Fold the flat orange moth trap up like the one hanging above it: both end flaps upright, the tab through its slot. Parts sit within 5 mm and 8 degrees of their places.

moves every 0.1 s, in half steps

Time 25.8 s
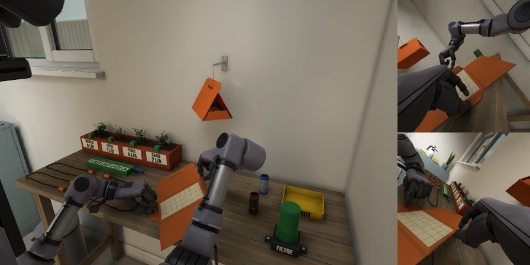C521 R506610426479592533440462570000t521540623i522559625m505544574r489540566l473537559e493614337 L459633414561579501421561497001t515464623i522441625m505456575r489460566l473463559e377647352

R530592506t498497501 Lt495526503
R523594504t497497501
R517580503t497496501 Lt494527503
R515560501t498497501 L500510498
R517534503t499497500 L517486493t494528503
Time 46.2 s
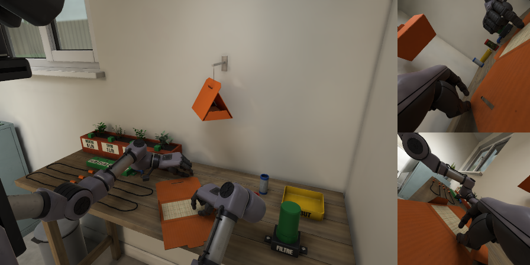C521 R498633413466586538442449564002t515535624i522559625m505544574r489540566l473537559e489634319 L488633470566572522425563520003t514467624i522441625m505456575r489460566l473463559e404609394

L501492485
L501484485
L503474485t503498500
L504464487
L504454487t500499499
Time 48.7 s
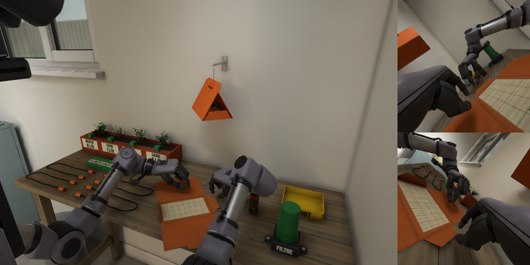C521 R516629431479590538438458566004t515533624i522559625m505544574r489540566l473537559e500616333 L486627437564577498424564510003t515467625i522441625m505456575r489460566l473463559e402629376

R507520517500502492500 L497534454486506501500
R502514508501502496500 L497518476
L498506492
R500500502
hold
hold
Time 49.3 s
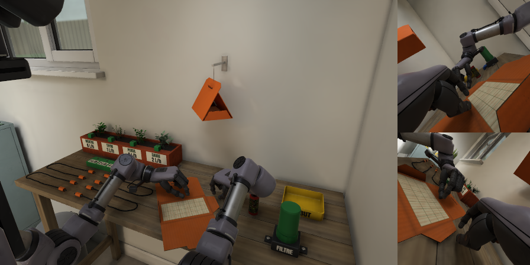C521 R516632433481590538437459566004t515533624i522559625m505544574r489540566l473537559e499614335 L485631432564577493424564509003t515467625i522441625m505456575r489460566l473463559e401633372

hold
L500500502
L501500504
hold
hold
hold
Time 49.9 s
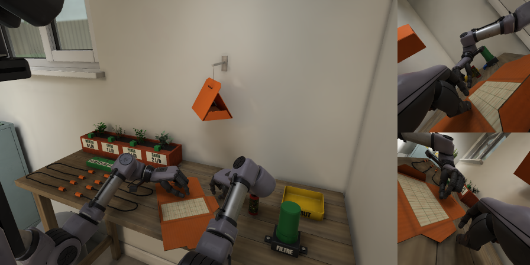C521 R516632433481590538437459566004t515533624i522559625m505544574r489540566l473537559e499614335 L485631433564577493424564509003t515467625i522441625m505456575r489460566l473463559e401632373

R497504495498502500500 L501516496
R492506489496502501500 L500528492
R487506488496502503500 L498524492
R486504491 L499514494498502500500
R487500494498500500500 Lt501508502
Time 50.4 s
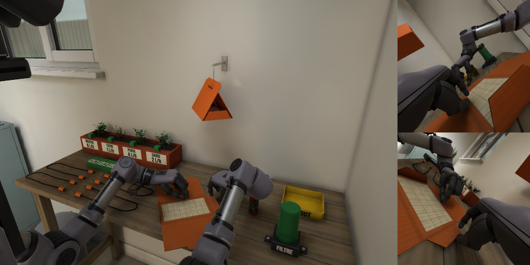C521 R514632431481591537439460568004t514533624i522559625m505544574r489540566l473537559e497617333 L485634432564576493424564509000t514460623i522441625m505456575r489460566l473463559e400633371

R487496496 Lt501510502
R489490496t501501500 Lt501511502
R489484494t502502500 Lt501512503
R484480493 Lt501513503
R478482492t503503499 Lt501514503
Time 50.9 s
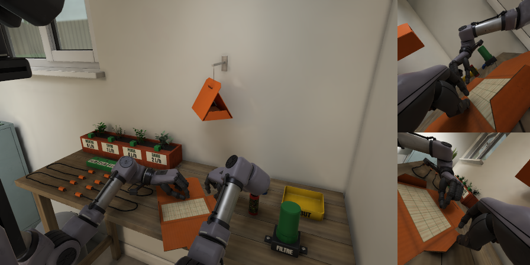C521 R511628430481591537438460568005t513531625i522559625m505544574r489540566l473537559e495618334 L485633432564576493424565509000t515462623i522441625m505456575r489460566l473463559e401633372

R472490491t504504499 Lt501514503
R465496491 Lt500515504
R466504492 Lt500516504
R470514494t504503500
R475518495 Lt500517503
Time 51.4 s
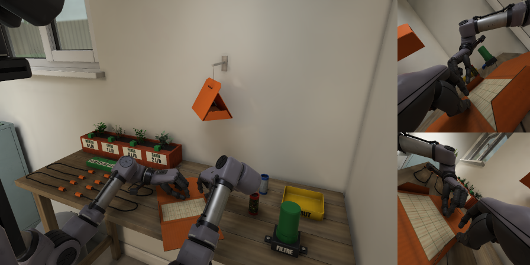C521 R504628429481591536438460568001t516535624i522559625m505544574r489540566l473537559e489620333 L486633432564576493424565509000t515463623i522441625m505456575r489460566l473463559e401633372

R478520494 Lt500518503
R482524493t501500500 Lt500519503
R487524494t500499500
R493516495 Lt500520504
Rt499498501 Lt500520504
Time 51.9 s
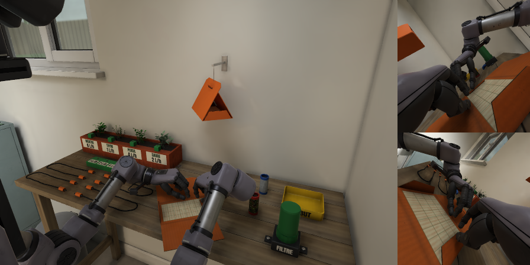C521 R501632428481591536439460568001t517536624i522559625m505544574r489540566l473537559e486623332 L486633432564576493424565509000t515464624i522441625m505456575r489460566l473463559e401633372

Lt500521503
Rt499497501 Lt500521503
Rt499496501 Lt500522503
R498504498
Rt498495501 Lt499523503
R500502498 Lt499523503
R506488499t498495501
R519474502t498495501 Lt499524502
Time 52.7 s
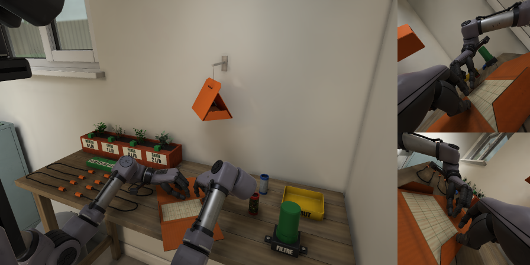C521 R501631428481591536439460568004t515533625i522559625m505544574r489540566l473537559e486623332 L486633432565576493425565509001t515464624i522441625m505456575r489460566l473463559e401633372

R547476509
R568488513t500500499 Lt499525502
R555496509t501502499 Lt499525503
R519500502t501503499 Lt499525503
hold
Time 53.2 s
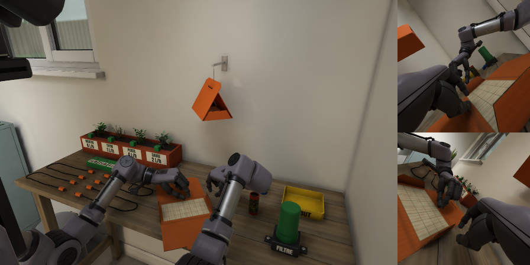C521 R513627431481591536439460568004t515532624i522559625m505544574r489540566l473537559e496616334 L486632432565576493425565509002t515466624i522441625m505456575r489460566l473463559e401633372

hold
hold
hold
R497502496
R495504495
hold
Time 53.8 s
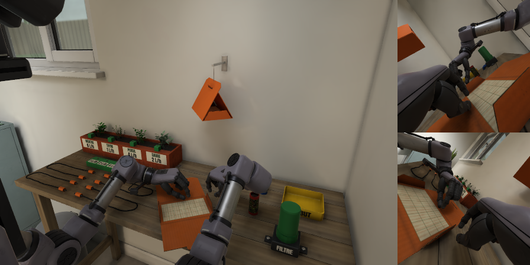C521 R512628430481591536439460568003t515533624i522559625m505544574r489540566l473537559e496617334 L486632432565576493425565509003t515466624i522441625m505456575r489460566l473463559e401633372

hold
hold
R495492456503506504500
R491484414505514507500
R488494390506516511500
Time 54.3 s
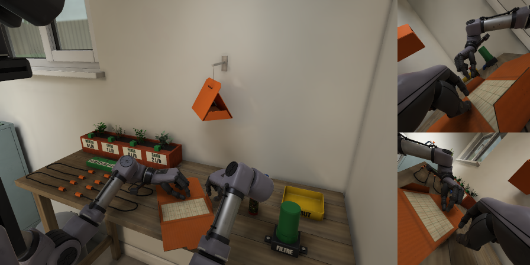C521 R511625419481589540444456571003t515533624i522559625m505544574r489540566l473537559e494625328 L486632432565576492425565509003t515466624i522441625m505456575r489460566l473463559e401633372

R487502393507514513500 Lt498524503
R487510394505512513500 L495518497
R487518394505512513500
R488522396507512515500
R490524398507510515500
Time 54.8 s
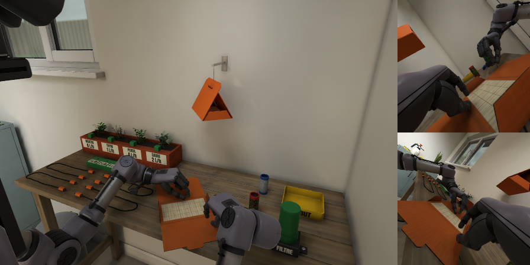C521 R508628393477584549459446573003t515533624i522559625m505544574r489540566l473537559e493643300 L486632432565576492425565509002t515466624i522441625m505456575r489460566l473463559e401633372

R492522410507508513500
R493518426504506511500 Lt498524502
R493520456504504507500
R494522489
R494516509
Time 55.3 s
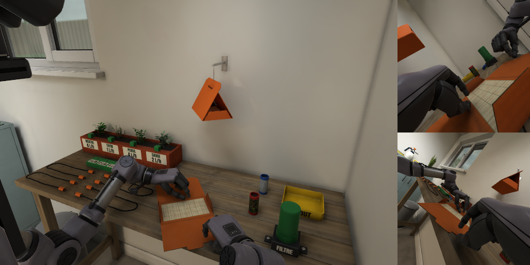C521 R506633381474581553465441573002t515534624i522559625m505544574r489540566l473537559e495647277 L486632432565576492425565509002t515465624i522441625m505456575r489460566l473463559e401633372

R495506515
R494500513t500498501
R494496511498500500500
R494494513498500500500
R494490513496500499500t499501500
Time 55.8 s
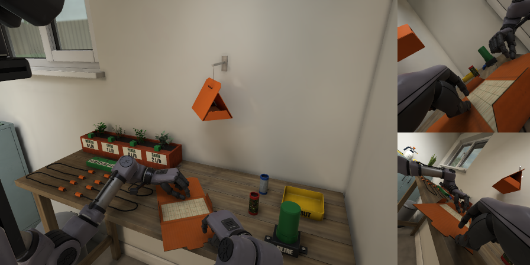C521 R506632384474582551465442574008t516529625i522559625m505544574r489540566l473537559e493647282 L486632432565576493425565509002t515466624i522441625m505456575r489460566l473463559e401633372

R494480513489500498500t498504499
R493470516485500497500t499506499
R493464518485500495500t499509498 Lt500524502
R492462520483500495500t500511497
R491462524483500495500t500514497 Lt501524503
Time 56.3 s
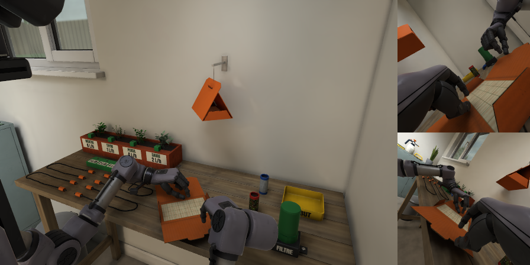C521 R505624388477589539464455582012t514525626i522559625m505544574r489540566l473537559e490644298 L486632432565576493424565509003t514467623i522441625m505456575r489460566l473463559e401633372

R489464527483498495500t501515497 Lt501523503
R487468529483498495500t501517496 Lt502523503
R487470529483500497500t502518496 L497520495498500502500t502522503
R490482520489500498500t502520495
R493498507t503521495 Lt503521503
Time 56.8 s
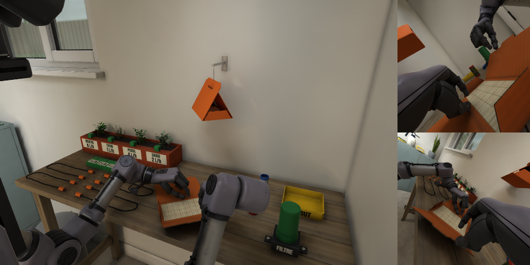C521 R504616393480594527462468587009t513527625i522559625m505544574r489540566l473537559e487635317 L486632433564576493424565509004t514467624i522441625m505456575r489460566l473463559e401633372

R499518484509498504500t503521494
R503530465520500506500t503520494 L500514492
R508534445522500508500t503518494 L515488483t503520503
R505526444520496508500t503510497 L525464481
R491504477513484506500t500491503 L505470513502502500500t502513501
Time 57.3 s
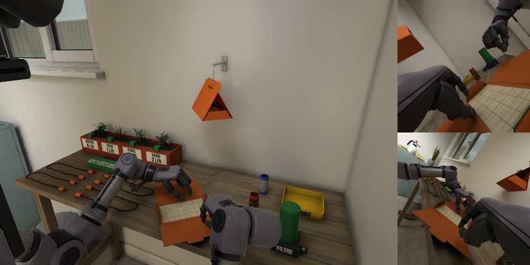C521 R506622382476589539462455581000t516547620i522560625m505544574r489540566l473537559e494643297 L489628430564577492424564509021t517484627i522441625m505456575r489460566l473463559e404632371

R472490524511474504500t499487504 L473484558508504498500t500495500
R454492558509468504500t499488504 L447492590512506498500t498484498
R452506558507466503500 L446492588510506498500t498483498
R456518554506466501500 L450496579508506498500t499488498
R458526553507466503500 L452498579510506498500
